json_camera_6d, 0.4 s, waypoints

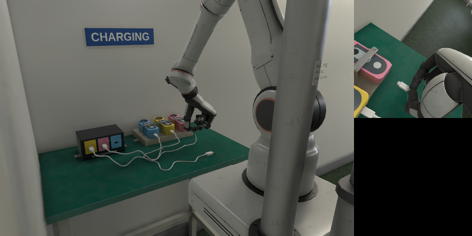R 73 63 1098, -18 93 33, 84 -3 54, 0, tips 25 58 155, 28 76 157, 9 64 91, -14 60 81, -31 59 73. Base. Camera 460, -1 -95 -31
{"arm": {"position": [0.073, 0.063, 1.098], "rotation": [-0.505, -0.378, 0.776, 0.843, -0.025, 0.537], "gripper": 0.000, "thumb": [0.025, 0.058, 0.155], "index": [0.028, 0.076, 0.157], "middle": [0.009, 0.064, 0.091], "ring": [-0.014, 0.060, 0.081], "little": [-0.031, 0.059, 0.073]}, "base": [0.000, 0.000, 0.000]}

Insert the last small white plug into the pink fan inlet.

{"arm": {"position": [0.070, 0.071, 1.113], "rotation": [-0.492, -0.386, 0.780, 0.853, -0.032, 0.521], "gripper": 0.000, "thumb": [0.027, 0.073, 0.147], "index": [0.029, 0.062, 0.149], "middle": [0.009, 0.064, 0.089], "ring": [-0.014, 0.062, 0.079], "little": [-0.031, 0.059, 0.073]}, "base": [0.000, 0.000, 0.000]}
